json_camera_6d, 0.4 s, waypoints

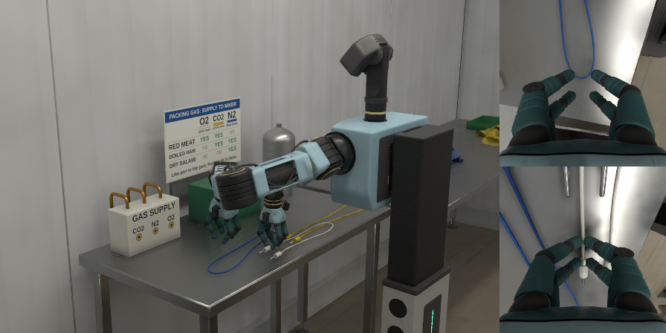R 78 261 2140, 0 97 26, 80 15 -58, 0, tips 19 -7 131, 19 9 131, -19 12 130, -19 -10 130. L -82 211 1941, -4 87 48, 80 32 -51, 21, tips 19 19 131, 19 -19 131, -19 -19 131, -19 19 131. Base. Camera 829, -1 -97 -26
{"right": {"position": [0.078, 0.261, 2.140], "rotation": [0.597, -0.210, 0.774, 0.802, 0.152, -0.578], "gripper": 0.000, "thumb": [0.019, -0.007, 0.131], "index": [0.019, 0.009, 0.131], "middle": [-0.019, 0.012, 0.130], "ring": [-0.019, -0.010, 0.130]}, "left": {"position": [-0.082, 0.211, 1.941], "rotation": [0.598, -0.365, 0.713, 0.800, 0.322, -0.506], "gripper": 0.021, "thumb": [0.019, 0.019, 0.131], "index": [0.019, -0.019, 0.131], "middle": [-0.019, -0.019, 0.131], "ring": [-0.019, 0.019, 0.131]}, "base": [0.000, 0.000, 0.000]}

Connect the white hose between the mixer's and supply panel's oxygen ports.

{"right": {"position": [0.046, 0.185, 2.180], "rotation": [0.645, -0.165, 0.746, 0.759, 0.248, -0.602], "gripper": 0.000, "thumb": [0.019, 0.007, 0.125], "index": [0.019, -0.010, 0.122], "middle": [-0.019, -0.003, 0.123], "ring": [-0.019, 0.006, 0.122]}, "left": {"position": [-0.039, 0.211, 1.964], "rotation": [0.598, -0.362, 0.715, 0.800, 0.320, -0.508], "gripper": 0.021, "thumb": [0.019, 0.019, 0.131], "index": [0.019, -0.019, 0.131], "middle": [-0.019, -0.019, 0.131], "ring": [-0.019, 0.019, 0.131]}, "base": [0.000, 0.000, 0.000]}
